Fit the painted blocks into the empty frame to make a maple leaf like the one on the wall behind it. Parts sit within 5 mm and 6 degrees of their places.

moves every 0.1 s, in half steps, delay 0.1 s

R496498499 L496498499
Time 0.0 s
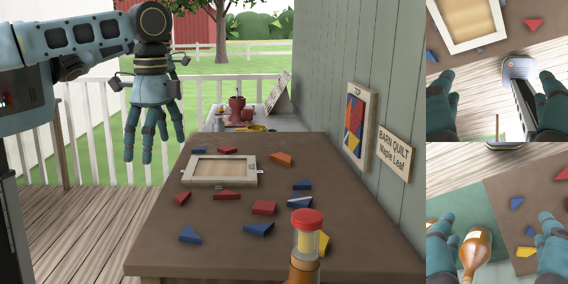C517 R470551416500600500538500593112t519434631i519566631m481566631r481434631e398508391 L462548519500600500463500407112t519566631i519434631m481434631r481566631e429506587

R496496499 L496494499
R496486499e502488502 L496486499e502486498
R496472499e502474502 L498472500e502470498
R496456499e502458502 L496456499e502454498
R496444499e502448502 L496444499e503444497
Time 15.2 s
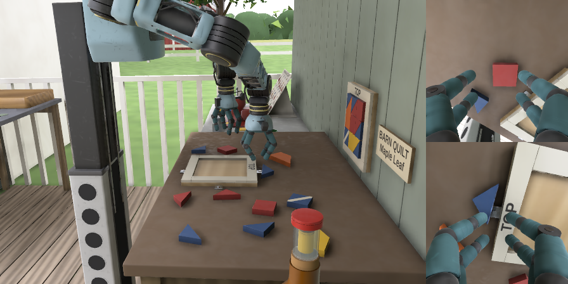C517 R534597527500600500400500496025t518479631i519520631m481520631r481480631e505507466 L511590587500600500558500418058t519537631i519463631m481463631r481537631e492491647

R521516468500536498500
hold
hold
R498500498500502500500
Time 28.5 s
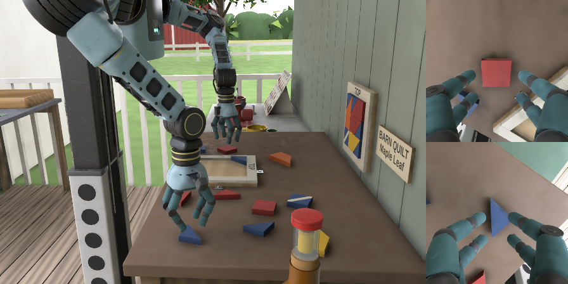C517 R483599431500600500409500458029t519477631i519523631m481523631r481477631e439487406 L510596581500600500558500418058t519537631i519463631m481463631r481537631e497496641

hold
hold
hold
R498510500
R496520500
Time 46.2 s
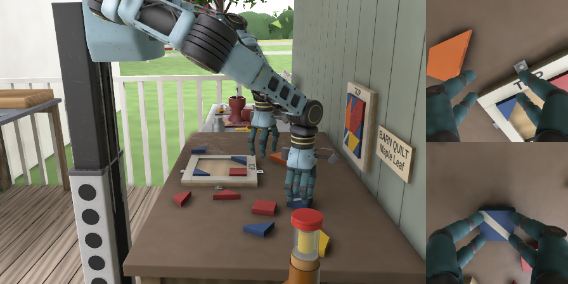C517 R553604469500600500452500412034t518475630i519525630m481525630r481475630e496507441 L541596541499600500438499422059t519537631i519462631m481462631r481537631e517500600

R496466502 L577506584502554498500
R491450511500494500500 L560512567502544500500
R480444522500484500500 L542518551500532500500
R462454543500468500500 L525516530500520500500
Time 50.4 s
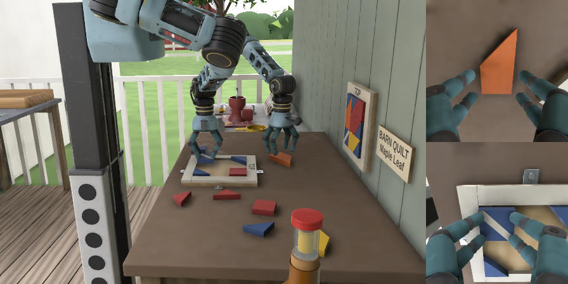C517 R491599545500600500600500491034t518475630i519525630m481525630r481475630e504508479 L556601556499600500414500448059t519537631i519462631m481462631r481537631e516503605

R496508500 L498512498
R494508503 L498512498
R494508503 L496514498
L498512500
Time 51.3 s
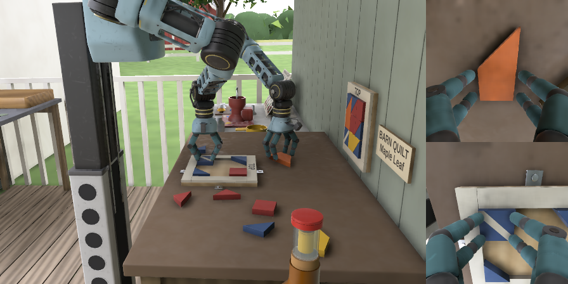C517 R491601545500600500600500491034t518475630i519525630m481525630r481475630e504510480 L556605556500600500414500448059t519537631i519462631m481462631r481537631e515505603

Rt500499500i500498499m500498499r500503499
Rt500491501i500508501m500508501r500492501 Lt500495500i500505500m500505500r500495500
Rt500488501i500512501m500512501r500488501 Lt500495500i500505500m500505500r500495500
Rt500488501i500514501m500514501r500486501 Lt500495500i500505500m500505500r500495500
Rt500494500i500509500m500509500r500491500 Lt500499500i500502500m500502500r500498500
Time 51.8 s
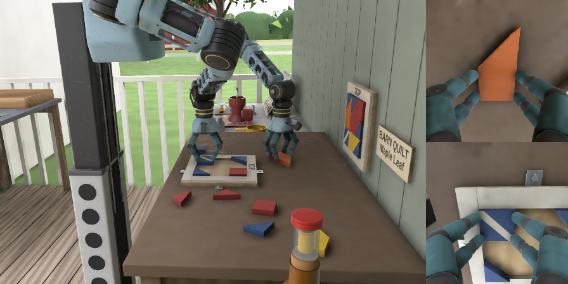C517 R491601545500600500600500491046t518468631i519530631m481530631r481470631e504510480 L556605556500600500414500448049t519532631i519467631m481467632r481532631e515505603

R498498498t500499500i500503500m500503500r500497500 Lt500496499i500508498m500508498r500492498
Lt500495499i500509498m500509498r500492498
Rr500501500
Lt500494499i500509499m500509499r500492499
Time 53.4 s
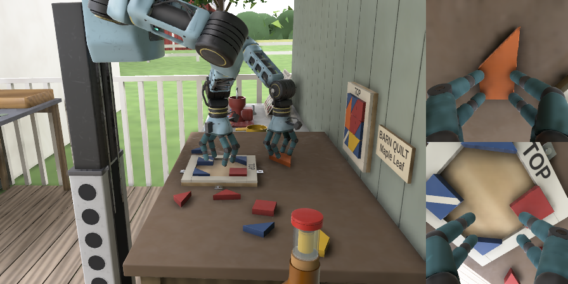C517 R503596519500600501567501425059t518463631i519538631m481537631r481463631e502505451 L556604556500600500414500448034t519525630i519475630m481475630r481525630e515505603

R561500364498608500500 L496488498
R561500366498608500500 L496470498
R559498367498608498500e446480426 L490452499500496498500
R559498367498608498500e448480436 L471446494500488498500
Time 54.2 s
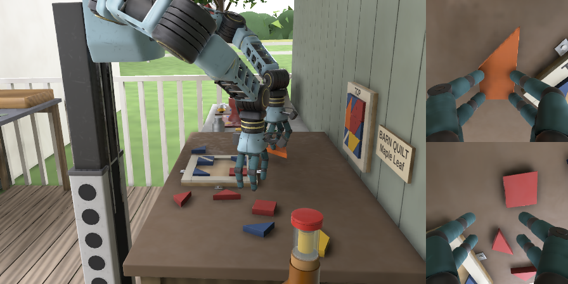C517 R524596474500600500449500414059t518463631i519538631m481537631r481463631e483500423 L549595554501600500421501438034t519525630i519475630m481475630r481525630e516497609

R559498367498608498500 L361496466498428502500
R559498368498608498500 L352500464498424500500
R561498368498608500500 L357500466498426500500
R561498368498606500500 L369500469500432502500
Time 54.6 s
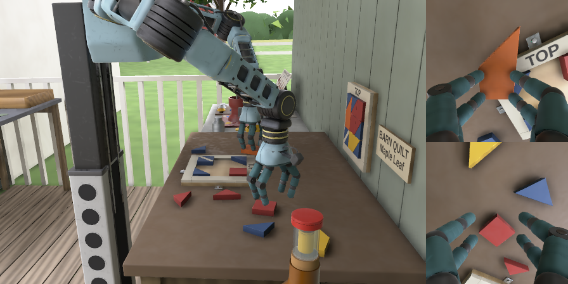C517 R534596451500600501408500461058t518463631i519538631m481537631r481463631e478499419 L527594549501600500451501413034t519525630i519475630m481475630r481525630e515497612

R558500375498602500500 L391504473500442502500
R552504385498594498500 L418510481500456502500
R542512406498578498500 L447512488500472500500
R532516431498558498500 L472510496498486502500
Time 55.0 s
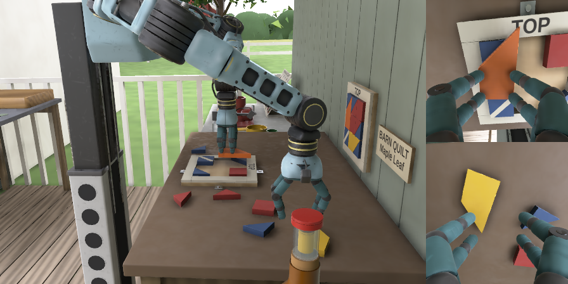C517 R544596429499600501402499520058t518463631i519538631m481537631r481463631e480501420 L508595544501600500484501401034t519525630i519475630m481475630r481525630e514503610

R521516458498538498500
hold
R501504494 L498498502500500500500
hold
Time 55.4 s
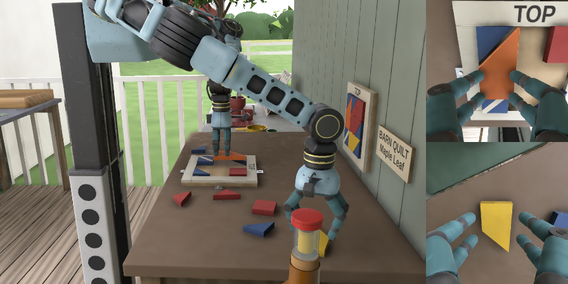C517 R549599420500600500411500546058t518463631i519538631m481537631r481463631e483504424 L505596543500600500490500400034t519525630i519475630m481475630r481525630e513505610

hold
hold
hold
hold
R499496506 L500500504
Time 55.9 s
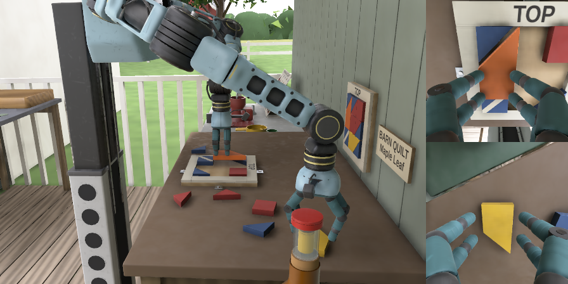C517 R549599419500600500411500546058t518463631i519538631m481537631r481463631e483504424 L505596543500600500490500400034t519525630i519475630m481475630r481525630e514505610

R499496508 L501502506
hold
hold
hold
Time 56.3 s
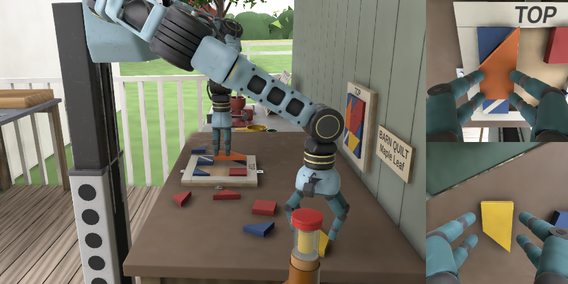C517 R549599420500600500411500546058t518463631i519538631m481537631r481463631e483504424 L505596543500600500490500400034t519525630i519475630m481475630r481525630e513505610

hold
R498502500 L498500502
R496506500 L498502502
R496510498 L498506502
R494512499500502500500 L498510502
R496512498 L498512502
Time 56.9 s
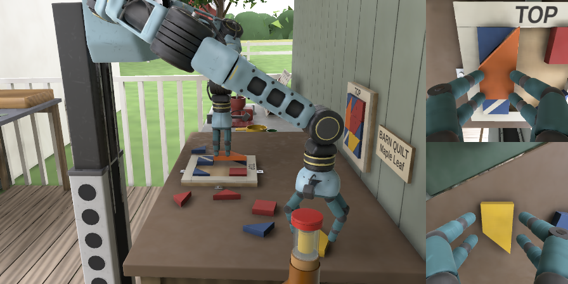C517 R549600420500600500411500546058t518463631i519538631m481537631r481463631e483504425 L505597543500600500490500400034t519525630i519475630m481475630r481525630e513505610

R496512500 L498512502
R496512502 L498512502
R496512504 L498512502
R498512502 L498512504
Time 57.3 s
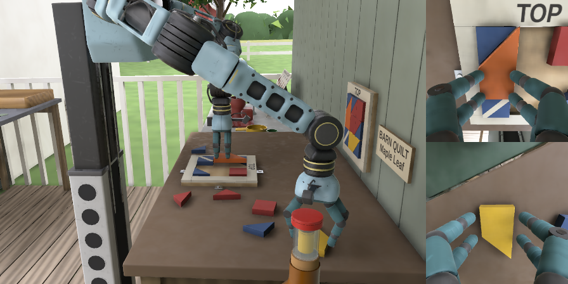C517 R549602419500600500412500547058t518463631i519538631m481537631r481463631e484506426 L505599543500600500490500400034t519525630i519475630m481475630r481525630e513506610

R498512502 L498510504
R498508502 L499508506
L498506504
L498506504
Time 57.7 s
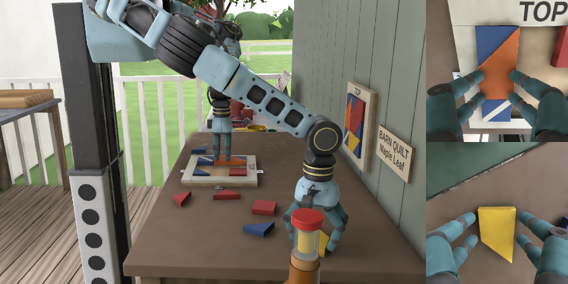C517 R549605419500600500412500547058t518463631i519538631m481537631r481463631e485507427 L505601544500600500490500400034t519525630i519475630m481475630r481525630e513507609

hold
hold
Rt500501500i500499500m500499500r500501500
Rt500505500i500495500m500495500r500505500 Lt500493498i500512497m500512497r500488497
R498498502 L498500502t500499500i500504499m500504499r500496499
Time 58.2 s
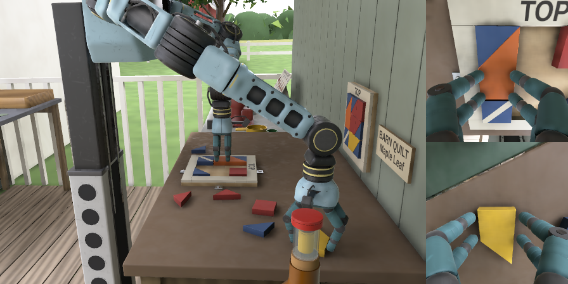C517 R549605419500600500412500547058t518463631i519537631m481537631r481463631e485508427 L505601544500600500490500400034t519525630i519475630m481475630r481525630e513508609

Rt500505500i500495500m500495500r500505500 Lt500505500i500495500m500495500r500504500
Rt500505500i500495500m500495500r500505500 Lt500507501i500493501m500493501r500507501
Rt500505500i500495500m500495500r500505500 Lt500508501i500491501m500491501r500508501
Rt501500500i500499500m500499500r500505500 Lm500493501r500508501
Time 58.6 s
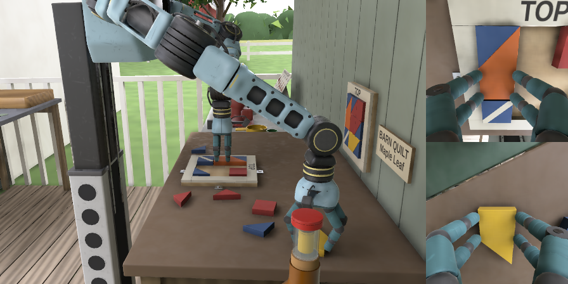C517 R549605419500600500412500547048t518468631i519533631m481532631r481468631e485508428 L505601544500600500490500400040t519529631i519472630m481473630r481527630e513508609

Rt500503499i500495499m500495499r500505499 Lt500502500i500498500m500497500r500504500
Rt500505498i500491498m500491498r500508498 Lm500500499r500501500
Rt500506499 Lt500499500m500501500r500499500
Rt500506500i500491499m500491499r500508499 L498498502
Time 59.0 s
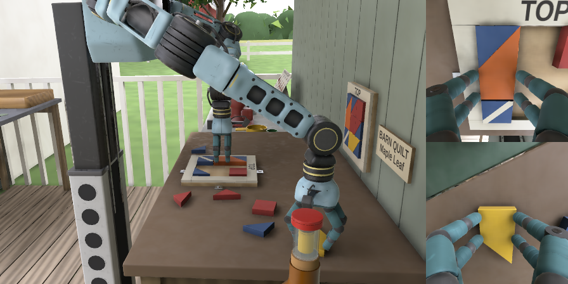C517 R549605419500600500412500547039t519472630i519528630m481528630r481473630e485508427 L505602544500600500490500400050t519533631i519467631m481467631r481534631e513508609

Rt500506500i500492499m500492499r500508499 L498490502e504490498
Rt500506499i500491498m500491498r500509498 L498480502
Ri500490498m500490498r500511498 L495472508500494500500
Rt500507498i500488497m500488497r500512497 L488468521500486500500
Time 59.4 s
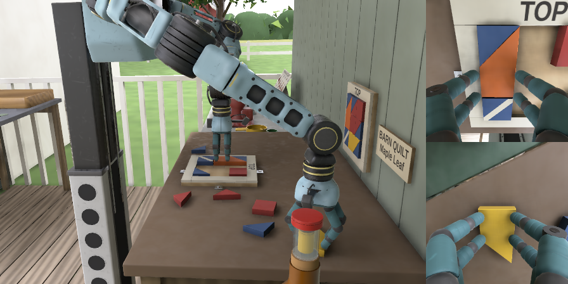C517 R549604419500600500412500547034t519475630i519526630m481525630r481475630e485507428 L505600544500600500490500400049t519532631i519467631m481468631r481533631e513506609

Rt500508498i500487497m500487497r500513497 L478474542500474500500
Rt500509498i500485496m500485496r500515496 L467484565500460500500
L457494586500448500500
L448500601500438500500
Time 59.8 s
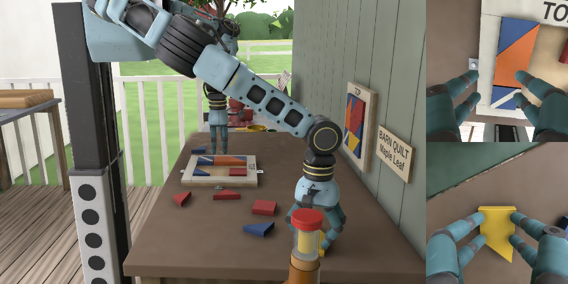C517 R549604419500600500412500547034t519475630i519526630m481525630r481475630e485507428 L501596551500600500507500400049t519532631i519467631m481468631r481533631e511504616

L445500611500432500500
L443500613500430500500
L445502607502434500500e420486595
R496498502 L448508599502440502500e423482581
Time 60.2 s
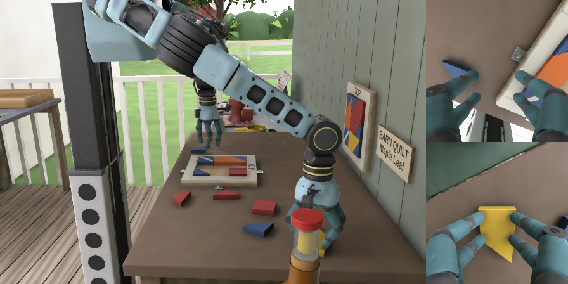C517 R549604419500600500412500547034t519475630i519526630m481525630r481475630e485507428 L493596570501600499544499410049t519532631i519467631m481468631r481533631e501504634

R498484502 L459514580502450500500e435484562
R498466500 L469520559500462502500e445492543
R495450510500492500500 L479518538500476500500e464498525
R486446523500478500500 Le481502512
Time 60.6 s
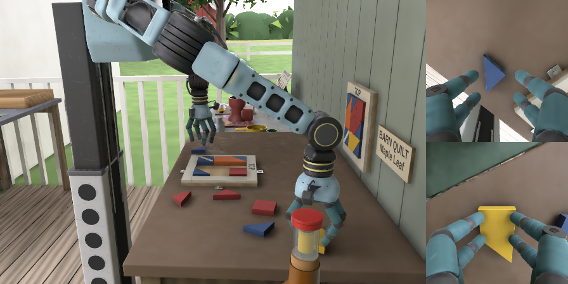C517 R549603420500600500412500547034t519475631i519525630m481525630r481475630e484506426 L487598582500600500566500425049t519532631i519467631m481468631r481533631e488501646

R470454549500456500500 L495504508
R458468574500432500500e475468468
R446482599500410502500e478474476
R436492618500394502500e485482483
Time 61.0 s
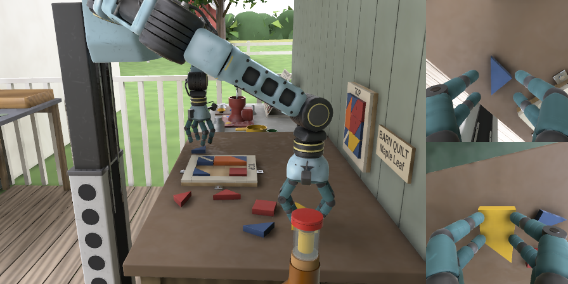C517 R544595428501600499402501522034t519475631i519525630m481525630r481475630e479500420 L485599584500600500570500428049t519532631i519467631m481468631r481533631e486502648

R431498628502386502500e491490491
R429500633502382502500
R429500633502380502500
R429500633502380502500
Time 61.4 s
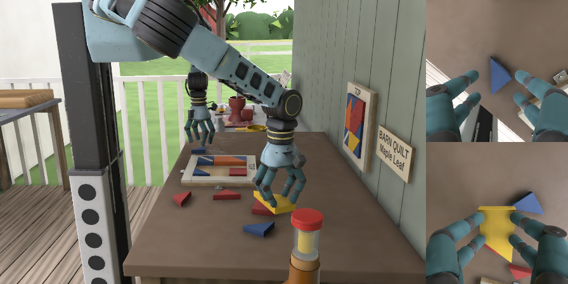C517 R533594449500600499409500458034t519475631i519525630m481525630r481475630e477497417 L485599584500600500569500428049t519532631i519467631m481468631r481533631e486502648

R429500633502380502500
R429498633502380502500
R427498633500380500500e543508534
R429498633502380500500
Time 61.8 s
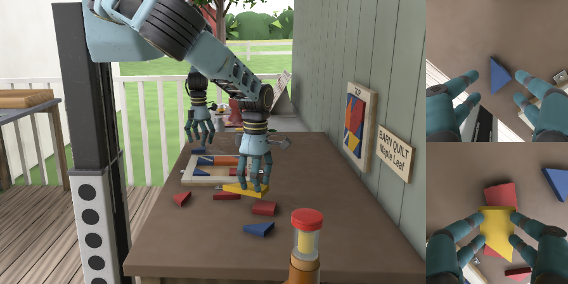C517 R523594468500600499450499414034t519475631i519525630m481525630r481475630e480499420 L486599584500600500569500428049t519532631i519467631m481468631r481533631e486502648

R429500631500382500500
R429500631500382502500
R429500631500382502500
R429498631502382502500
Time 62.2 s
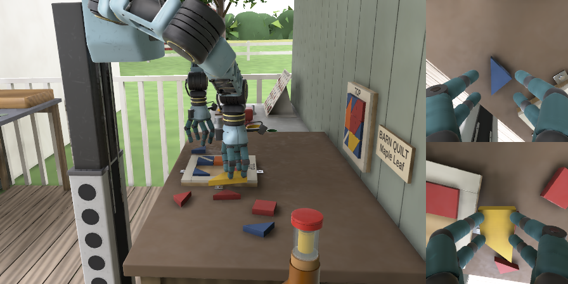C517 R510594493500600499525499403034t519475631i519525630m481525630r481475630e489501428 L486599584500600500569500428049t519532631i519467631m481468631r481533631e486502648

R429498631502382502500e565508603
R429498629502382502500e560508615
R432498622500386500500
R437500612502396500500
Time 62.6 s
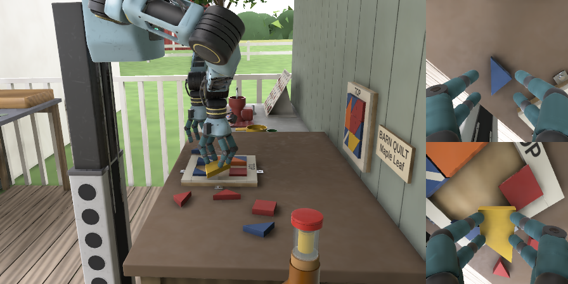C517 R499594515500600499581500441034t519475631i519525630m481525630r481475630e500503445 L486599584500600500569500428049t519532631i519467631m481468631r481533631e486502648

R450502591502416500500
R461510566502438502500
R475510540502460502500
hold
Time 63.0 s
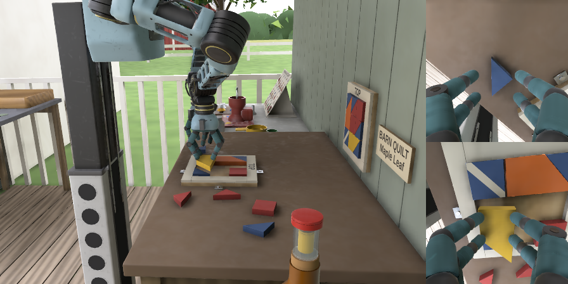C517 R491595530500600499599500485034t519475631i519525630m481525630r481475630e505505462 L485599584500600500569500428049t519532631i519467631m481468631r481533631e486502648

R495502506
hold
hold
hold
hold
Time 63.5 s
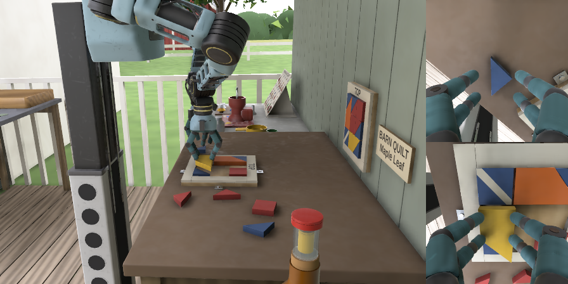C517 R490596531500600500600500491034t519475631i519525630m481525630r481475630e505505465 L486599584500600500569500428049t519532631i519467631m481468631r481533631e486502647

R498500496
R497500494 L498498496
R497502492 L497498494
hold
R498500496
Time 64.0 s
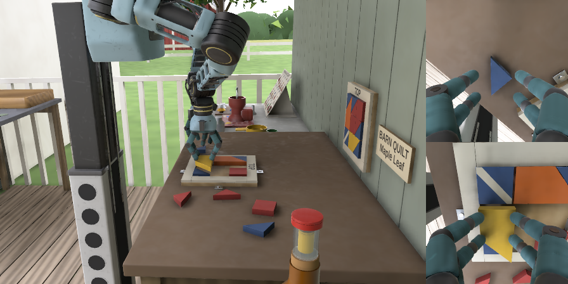C517 R490596531499600500600501491034t519475631i519525630m481525630r481475630e505505465 L485599584500600500569500428049t519532631i519467631m481468631r481533631e486502647

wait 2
L498500498t500495500i500505500m500505500r500495500
R498502498500500498500 L498506498
R498504498 L498510498t500495500i500505500m500505500r500495500
R498508498 L498512500t500495500i500505500m500505500r500495500
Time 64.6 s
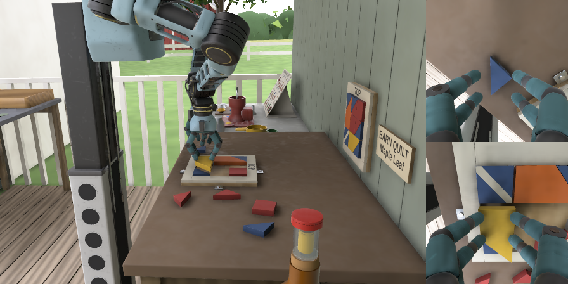C517 R490596531500600500600500491034t519475631i519525630m481525630r481475630e505506465 L485600584500600500569500428041t519528631i519471631m481471631r481529631e486502647

R498510500 L498512500t500495500i500505500m500505500r500495500
R498510500 L498514500t500499500i500501500m500502500r500498500
R498512498 L498514498t500495499i500507499m500507499r500493499
R498512498 L498514498t500499500i500501500m500501500r500499500
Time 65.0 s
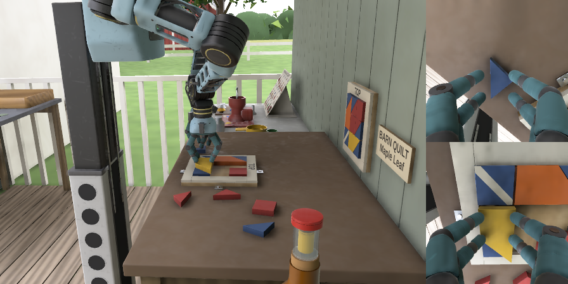C517 R490598531500600500600500491034t519475631i519525630m481525630r481475630e505507465 L486602584500600500569500428033t519524631i519475631m481475631r481525631e487503647

R498512498 L498514498t500495499i500506499m500506499r500493499
R496510498 L498514498t500501500i500500501m500499500r500501500
R494510499 L498512498r500501500
R492508499 L498508498i500498500
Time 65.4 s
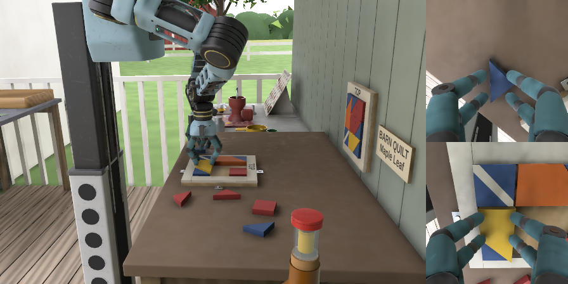C517 R490600531500600500600500491034t519475631i519525630m481525630r481475630e504508466 L485605584500600500569500428027t519521631i519478631m481479631r481521631e487504646

R494508499 Li500499500r500501500
hold
hold
hold
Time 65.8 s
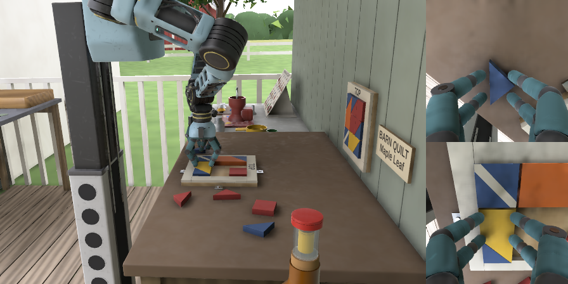C517 R489601531500600500600500491034t519475631i519526630m481525630r481475630e504509466 L486605584500600500569500428029t519523631i519477631m481477631r481523631e487505645

Rt500507498i500487497m500487497r500513497 Lt500496500i500505500m500505500r500495500
Rt500501499i500495499m500495499r500505499
Rt500495500i500504500m500504500r500496500 Lt500496500i500505500
R498498498500500500500t500492501i500507501m500507501r500493501 Lt500496500i500505500m500505500r500495500
Ri500508501m500508501r500491501 Lt500496500i500505500m500504500r500495500
Ri500507501m500508501r500492501 Lt500496500i500505500m500505500
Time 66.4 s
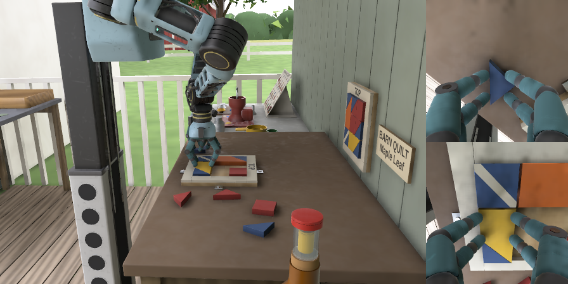C517 R489601531500600500600500491040t519471631i519528631m481527631r481473631e504509466 L485605584500600500569500428019t519518631i519482631m481482631r481518631e487505645

Rt500499500i500503500m500503500r500497500 Lt500499500i500503499m500503499r500498499
Ri500501500 Lt500496498i500509496m500508497r500492497
Ri500499500m500499500r500501500
hold
